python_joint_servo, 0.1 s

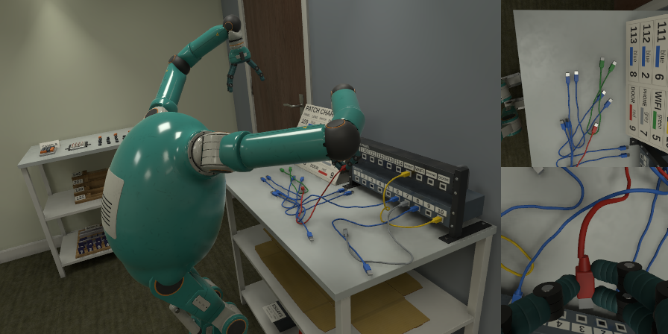R joints 87 86 -50 109 100 -94 -55, 473 -311 984, 7 5 -100, -18 98 4, 7, tips 0 -12 143, 12 13 145, -12 13 145. L joints 146 71 -80 92 -64 110 40, 457 206 1235, 18 5 -98, 95 -27 16, 126, tips 0 75 145, 12 -74 147, -12 -74 147. Torso joints 424. Base. Camera -347 -1053 1413, 49 80 -35, 82 -56 -11
right.servo_j([1.521, 1.510, -0.874, 1.908, 1.737, -1.634, -0.951])
right.gripper.move(0.007)
right.move_thumb(0.000, -0.012, 0.143)
right.move_index(0.012, 0.013, 0.145)
right.move_middle(-0.012, 0.013, 0.145)
left.servo_j([2.554, 1.245, -1.400, 1.600, -1.114, 1.925, 0.698])
left.gripper.move(0.126)
left.move_thumb(0.000, 0.075, 0.145)
left.move_index(0.012, -0.074, 0.147)
left.move_middle(-0.012, -0.074, 0.147)
torso.move(0.424)
base.move(0.000, 0.000, 0.000)

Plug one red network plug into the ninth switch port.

right.servo_j([1.433, 1.646, -0.848, 1.856, 1.776, -1.584, -1.052])
right.gripper.move(0.000)
right.move_thumb(0.000, 0.014, 0.128)
right.move_index(0.012, -0.010, 0.134)
right.move_middle(-0.012, -0.010, 0.134)
left.servo_j([2.555, 1.245, -1.400, 1.600, -1.114, 1.927, 0.698])
